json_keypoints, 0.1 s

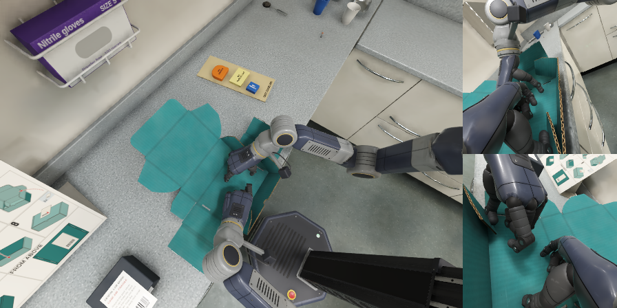R 472 -18 16, -7 5 -100, 64 77 0, 52, tips 16 1 124, 15 93 125, 6 43 74, -10 40 66, -21 39 59. L 410 54 32, 4 -29 -96, -31 91 -29, 31, tips 16 -15 107, 16 -78 107, 6 -44 74, -10 -40 66, -22 -39 60. Base. Camera 410 200 694, 18 -37 -91, -83 -55 6
{"right": {"points": [479.4, -24.0, 135.8, 448.6, -45.3, 16.3, 494.6, 10.0, 16.2], "thumb": [16.2, 1.1, 124.3], "index": [15.1, 92.6, 125.4], "middle": [5.9, 43.5, 74.1], "ring": [-9.8, 40.4, 65.8], "little": [-21.4, 39.2, 59.2]}, "left": {"points": [405.4, 89.2, 146.5, 402.3, 77.2, 24.5, 417.8, 31.2, 39.2], "thumb": [15.8, -15.3, 107.1], "index": [15.8, -78.4, 107.5], "middle": [6.3, -43.7, 74.4], "ring": [-9.9, -40.2, 66.2], "little": [-21.6, -39.2, 59.9]}, "base": [0.0, 0.0, 0.000]}

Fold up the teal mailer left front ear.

{"right": {"points": [479.0, -26.6, 124.6, 448.1, -48.0, 5.1, 494.0, 8.0, 5.1], "thumb": [10.3, 1.0, 124.3], "index": [14.3, 94.2, 125.4], "middle": [6.3, 43.5, 73.9], "little": [-21.2, 39.1, 59.3]}, "left": {"points": [421.1, 119.6, 168.8, 418.7, 110.2, 46.6, 434.8, 64.6, 60.1], "thumb": [16.4, -15.2, 107.1], "index": [15.7, -78.4, 107.4], "middle": [6.1, -43.6, 75.1], "ring": [-9.9, -40.2, 66.1], "little": [-21.4, -39.3, 60.1]}}
